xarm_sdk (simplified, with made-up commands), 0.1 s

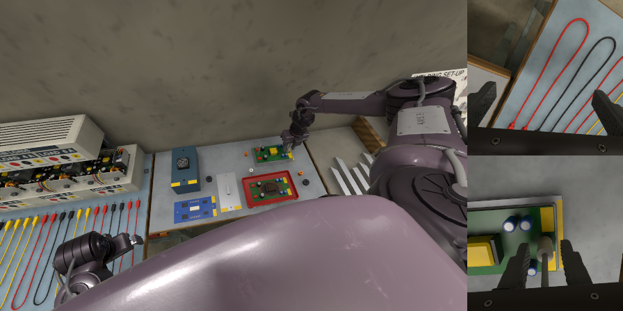R 451 -469 52, 0 0 -100, -23 -97 0, 35. L 278 289 132, 10 15 -98, -18 97 13, 110. Base. Camera 117 -29 747, 49 -21 -85, -39 -92 0
right.set_servo_cartesian([451.2, -468.7, 51.8, -179.9, 0.2, -13.0])
right.set_gripper_position(269)
left.set_servo_cartesian([278.1, 288.9, 132.3, 172.2, 7.4, -170.5])
left.set_gripper_position(850)
base.move(0.0, 0.0, 0.0)

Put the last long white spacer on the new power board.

right.set_servo_cartesian([451.7, -468.3, 56.6, -179.9, 0.1, -13.0])
left.set_servo_cartesian([278.3, 289.0, 132.2, 172.2, 7.4, -170.5])
